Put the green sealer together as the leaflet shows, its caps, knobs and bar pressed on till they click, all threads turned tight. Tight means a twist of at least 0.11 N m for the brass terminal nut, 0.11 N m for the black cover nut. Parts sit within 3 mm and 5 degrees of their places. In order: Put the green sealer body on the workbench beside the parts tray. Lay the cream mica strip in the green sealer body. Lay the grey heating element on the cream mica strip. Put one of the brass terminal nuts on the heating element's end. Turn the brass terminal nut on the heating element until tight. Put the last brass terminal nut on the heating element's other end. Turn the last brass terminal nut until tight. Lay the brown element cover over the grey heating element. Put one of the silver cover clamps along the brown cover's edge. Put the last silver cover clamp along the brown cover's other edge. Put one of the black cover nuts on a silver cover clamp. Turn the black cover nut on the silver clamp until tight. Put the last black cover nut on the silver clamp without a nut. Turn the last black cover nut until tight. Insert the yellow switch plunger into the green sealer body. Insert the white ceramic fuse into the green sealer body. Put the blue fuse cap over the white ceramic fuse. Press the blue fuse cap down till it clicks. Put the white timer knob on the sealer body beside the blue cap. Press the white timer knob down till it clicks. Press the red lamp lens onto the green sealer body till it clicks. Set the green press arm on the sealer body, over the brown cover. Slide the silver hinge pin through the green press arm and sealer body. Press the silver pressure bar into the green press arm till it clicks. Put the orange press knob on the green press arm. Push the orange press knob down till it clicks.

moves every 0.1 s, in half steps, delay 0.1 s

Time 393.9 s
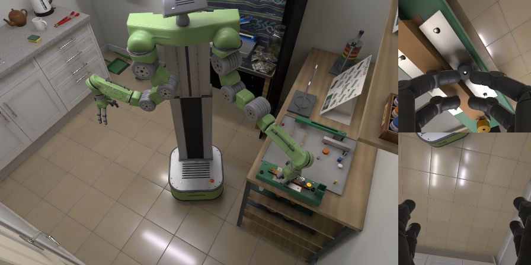C552 R346804521500600500472500404126t518426647i518574647m482574647r482426647e418766509 L604822413494599511412500453009t518513630i518487631m482487631r482512630e561739465

hold
L500510500
L500520500500510500500
L506516504500550500500
L512514506500594500500t500501502
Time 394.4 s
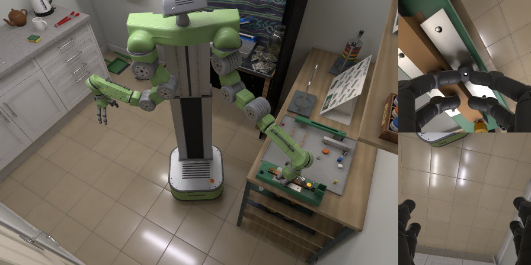C552 R346804521500600500472500404126t518426647i518574647m482574647r482426647e418766509 L604823414496599511406500465008t518512629i518488629m482487631r482512630e561740465

L515512504500618500500
L516512501503624501500i500499502
L516512497503626501500t500501503i500499503
L514512493502626499500t500502503
L511512490502624499500
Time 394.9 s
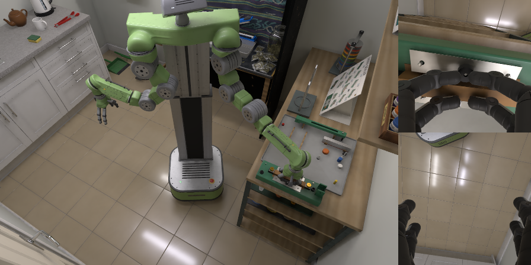C552 R346804521500600500472500404126t518426647i518574647m482574647r482426647e418766509 L609823413507599509418500557007t519512629i518488629m482487631r482512630e558747467

L508512489504624498500t500502503i500498503
L505514487502626499500t500502504
L502514486502626499500i500497503
L498514486501624497500t500503504
L496514487501624497500i500497503
